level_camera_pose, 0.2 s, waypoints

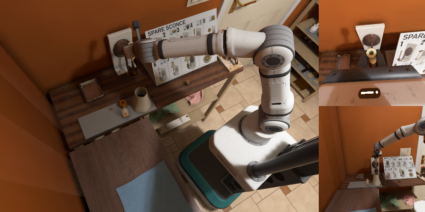R -71 681 626, -34 67 66, 88 -2 47, 23. Base. Camera 962, 7 89 45, 100 -7 0
R482670406466567566588498547023 B500500500

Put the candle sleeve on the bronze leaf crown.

R482672407466567566588498547015
